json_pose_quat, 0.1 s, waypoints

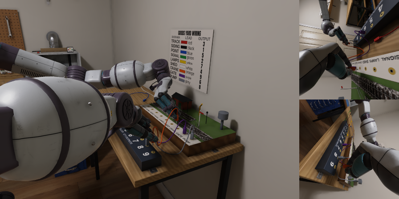R 682 -301 109, 71 -4 -70, 15 98 9, 0, tips 23 46 153, 26 72 155, 9 56 79. L 849 -182 111, 31 -65 -69, 81 56 -16, 0, tips 19 -44 153, 25 -70 155, 9 -56 78. Base. Camera 417 -832 445, 41 85 -33, 90 -43 1
{"right": {"position": [0.682, -0.301, 0.109], "rotation": [0.387, 0.088, 0.918, 0.014], "gripper": 0.000, "thumb": [0.023, 0.046, 0.153], "index": [0.026, 0.072, 0.155], "middle": [0.009, 0.056, 0.079]}, "left": {"position": [0.849, -0.182, 0.111], "rotation": [0.307, 0.399, 0.829, -0.245], "gripper": 0.000, "thumb": [0.019, -0.044, 0.153], "index": [0.025, -0.070, 0.155], "middle": [0.009, -0.056, 0.078]}, "base": [0.000, 0.000, 0.000]}

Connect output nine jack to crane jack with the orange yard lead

{"right": {"position": [0.683, -0.302, 0.103], "rotation": [0.386, 0.090, 0.918, 0.013], "thumb": [0.027, 0.066, 0.146], "index": [0.028, 0.052, 0.146], "middle": [0.009, 0.056, 0.078]}, "left": {"position": [0.848, -0.197, 0.103], "rotation": [0.308, 0.400, 0.830, -0.236], "thumb": [0.023, -0.065, 0.146], "index": [0.028, -0.048, 0.146], "middle": [0.009, -0.055, 0.079]}}
